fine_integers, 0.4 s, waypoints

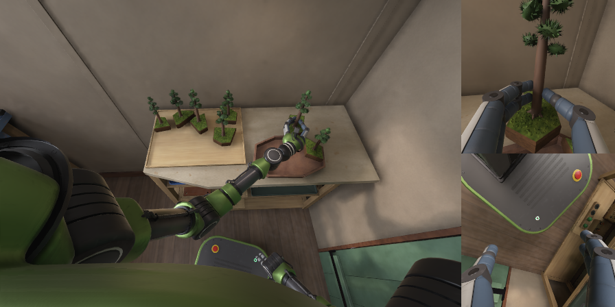R 117 -173 526, 13 16 -98, 63 75 20, 126, tips 0 -75 146, 12 74 147, -12 74 147. L 693 -140 991, 100 -6 -2, -6 -100 3, 11, tips 0 14 145, 12 -14 146, -12 -14 147. Camera 99 14 1626, 49 12 -86, 24 -97 0
11652,-17343,52640,10514,28738,2997,12610,0,-7488,14558,1151,7368,14672,-1152,7368,14672,69341,-13997,99124,22015,-325,21488,1103,0,1393,14540,1151,-1395,14644,-1152,-1446,14704

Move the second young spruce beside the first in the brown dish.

11637,-17331,52647,10509,28729,2989,12610,0,-7483,14560,1151,7360,14675,-1151,7360,14675,63464,-15241,98996,23015,1204,22040,0,0,-391,13747,1152,2,14046,-1151,135,14107
